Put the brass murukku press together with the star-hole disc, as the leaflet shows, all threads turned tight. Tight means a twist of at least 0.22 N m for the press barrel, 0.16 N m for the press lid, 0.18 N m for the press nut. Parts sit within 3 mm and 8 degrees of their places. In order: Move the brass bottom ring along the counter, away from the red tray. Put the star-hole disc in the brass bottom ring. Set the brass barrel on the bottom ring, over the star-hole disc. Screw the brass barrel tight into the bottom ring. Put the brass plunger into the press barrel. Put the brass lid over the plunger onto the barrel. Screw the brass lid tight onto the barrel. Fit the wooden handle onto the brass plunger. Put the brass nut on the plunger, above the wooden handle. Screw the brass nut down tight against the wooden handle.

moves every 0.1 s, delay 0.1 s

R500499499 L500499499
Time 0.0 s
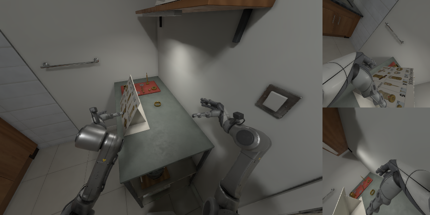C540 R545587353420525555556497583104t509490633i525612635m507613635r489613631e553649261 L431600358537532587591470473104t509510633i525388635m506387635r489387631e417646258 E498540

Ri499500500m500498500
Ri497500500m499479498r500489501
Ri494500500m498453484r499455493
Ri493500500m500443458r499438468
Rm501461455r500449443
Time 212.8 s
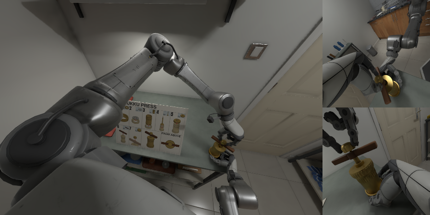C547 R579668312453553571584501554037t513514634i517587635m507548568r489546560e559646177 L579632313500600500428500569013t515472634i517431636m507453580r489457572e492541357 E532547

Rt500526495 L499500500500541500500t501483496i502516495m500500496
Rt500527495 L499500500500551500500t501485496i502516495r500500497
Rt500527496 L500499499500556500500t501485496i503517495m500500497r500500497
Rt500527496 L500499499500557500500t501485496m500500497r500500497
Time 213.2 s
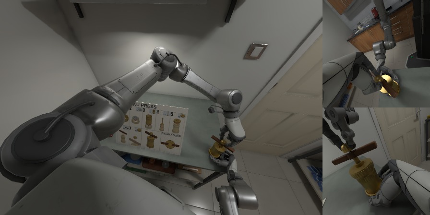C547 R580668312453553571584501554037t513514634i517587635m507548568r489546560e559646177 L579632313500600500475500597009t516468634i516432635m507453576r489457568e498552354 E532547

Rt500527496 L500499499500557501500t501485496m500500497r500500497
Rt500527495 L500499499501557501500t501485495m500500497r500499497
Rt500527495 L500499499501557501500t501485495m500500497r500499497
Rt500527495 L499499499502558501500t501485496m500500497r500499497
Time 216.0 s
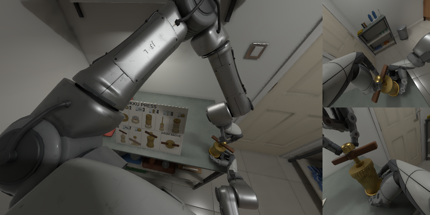C547 R579668312453553571584501554037t513514634i517587635m507548568r489546560e559646177 L579632313499600500400499500010t515468634i518433636m507452567r489453560e513509334 E532547

Rt501527495
Rt501527495 L499499500
Rt501527495
Rt501527495
Rt501527495
Rt502527495
Rt502527495 Lt501491498i500509497
Rt502527495 Lt500499500i500501500
Rt502527495 L499499500500499499500t500501500i500499500
Rt502527495 L499499500500497500500
Rt502526495 L499499500500492500500t500500499i500499500
Rt502527495 L499499499501483500500t500501500
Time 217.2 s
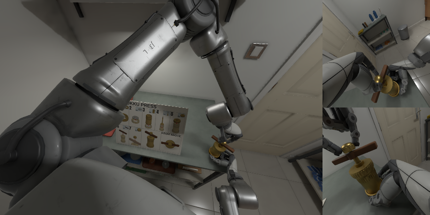C547 R579668312453553571584501554037t513514634i517587635m507548568r489546560e559646177 L579632313500600499400500498013t515470634i517431636m507452567r489453560e513509334 E532547

Rt502526496i502472495 L499499499500471500500t499504500i500496500e504510502
Rt502527496 L499499500500456500500t499505500i500494499m500501506r500502505e512512495
Rt502527495 L499500500501446500500t499503500r500501506
Rt502527495 L499500499501443500500i499497500m500500506r500501506
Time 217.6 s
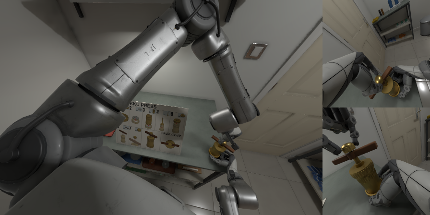C547 R580668312453553571584501554037t513514634i517588635m507548568r489546560e559646177 L579632313500600499409499458018t515474634i517427636m507452569r489454562e515512334 E532547

Rt502526495 L500499499501442500500t500499500m499500507r500501505e529518477
Rt502526495 L499500499501442500500i499500500r500502504
Rt502526495 L499500499501442501500m500500502r500501503
Rt502526495 L499500499500442501500m500500502
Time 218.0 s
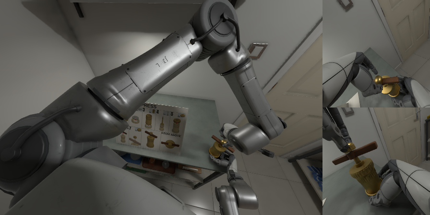C547 R579668312453552571584501554037t513515634i517588635m507548568r489546560e559646178 L579632314501600500471500404020t515474634i516424635m507453578r489456569e525519327 E532547

Rt502526495 L500500499500442500500r500500501
Rt502526496 L499500500500442500500
Rt502526496 L499500500500442500500
Rt502526495 L499500500500442500500
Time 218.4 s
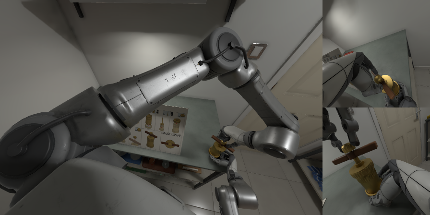C547 R579668312453552571584501554037t513514634i517588635m507548568r489546560e558646178 L579632313500600500553500415019t515474634i516424635m507453580r489457571e531532323 E532547

Rt502527495 L499500500500442500500
Rt502527495 L499500500500442500500
Rt502527496 L499500501500443500500
Rt502527495 L498501501500443500500
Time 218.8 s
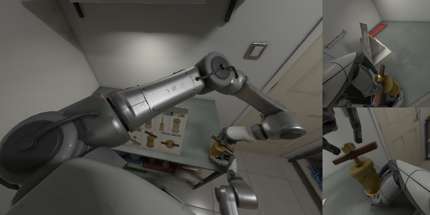C547 R579668312453553571584501554037t513514634i517588635m507548568r489546560e558646178 L579632313500600500599500485019t515474634i516424635m507453580r489457571e531546324 E532547

Rt502527495 L498500501500442499500e478518526
Rt502527495 L498500501500442499500
Rt502527495 L498500501500442499500
Rt502526495 L498500500499442499500
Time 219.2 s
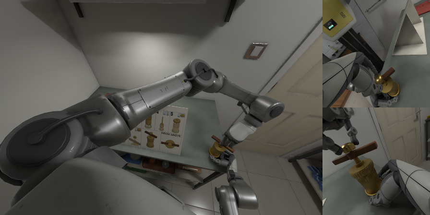C547 R579668312453552571584501554037t513514634i517588635m507548568r489546560e558646177 L579632313499600501577500564019t515474634i516424635m507453580r489457571e523554334 E532547

Rt502527495 L499499500499442498500
Rt502527495 L498499500500442498500e452494536
Rt502527495e501499501 L498499500500442499500
Rt502526495 L498499500500442498500
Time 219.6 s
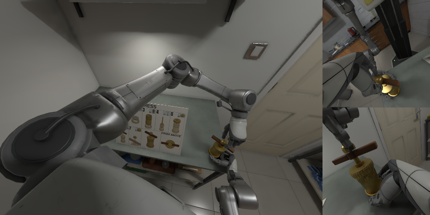C547 R579668312453553571584501554037t513514634i517588635m507548568r489546560e559646177 L579632313499600501503499600019t515474634i516424635m507453580r489457571e505554349 E532547

Rt502527495 L499499499500446498500
Rt502526496 L499498499500455498500
Rt502526496 L499498499499469498500
Rt502526495 L499498499500485498500
